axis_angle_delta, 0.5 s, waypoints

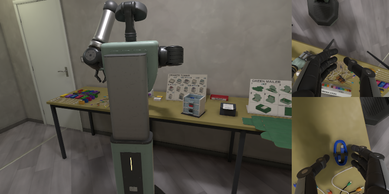R 581 47 37, -1 0 -100, -84 54 1, 56, tips 0 -38 145, 23 36 147, 0 36 147, -23 36 147. L 398 334 334, 1 1 -100, -1 100 1, 15, tips 0 17 144, 23 -15 146, 0 -16 146, -23 -15 146. Base. Camera -966 -206 659, 94 13 -32, 12 -99 -4

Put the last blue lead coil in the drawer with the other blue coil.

right position: 0.2 0.2 -1.8; rotation: -0.10 -0.06 -0.99 0.7; gripper: 5.7; thumb: 0.0 0.0 0.0; index: 0.0 0.0 0.0; middle: 0.0 0.0 0.0; ring: 0.0 0.0 0.0
left position: 0.0 0.0 0.0; rotation: 1.00 0.00 -0.10 0.1; gripper: 1.6; thumb: 0.0 -0.1 0.0; index: 0.0 0.0 0.0; middle: 0.0 0.0 0.0; ring: 0.0 -0.1 0.0
base: 0.0 0.0 0.0
